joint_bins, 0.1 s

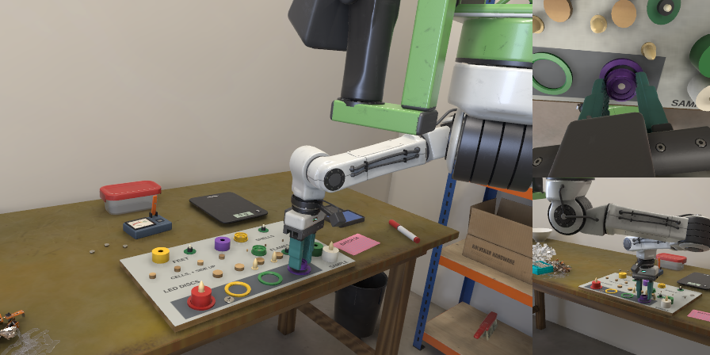R joints 79 85 -114 135 69 -77 59, 684 -133 781, 0 0 -100, 0 -100 0, 33. Torso joints 338. Camera 247 626 1234, 56 -77 -29, -79 -60 7

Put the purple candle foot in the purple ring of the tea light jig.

128 127 127 127 127 128 127 77 128
